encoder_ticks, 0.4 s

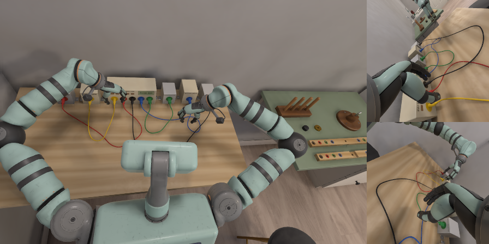R joints 146 91 -99 115 -64 71 133, 487 -163 963, 0 0 -100, 24 97 0, 26, tips 13 20 104, 18 59 105, 4 59 105. L joints 122 70 -76 88 -78 80 126, 608 129 942, 1 0 -100, -25 97 0, 44, tips 13 -11 104, 18 -68 105, 4 -68 105. Torso joints 67. Base. Camera 33 60 1653, 53 -24 -81, -15 -97 19
3710,3079,918,3361,1315,2853,3560,26,13,20,104,18,59,105,4,59,105,3434,2843,1182,3046,1163,2959,3481,44,13,-11,104,18,-68,105,4,-68,105,67,0,0,2048

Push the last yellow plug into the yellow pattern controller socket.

3709,3078,918,3360,1315,2853,3559,27,13,19,104,18,59,105,4,59,105,3454,2925,1213,3199,1169,2954,3580,44,13,-11,104,18,-68,105,4,-68,105,67,0,0,2048
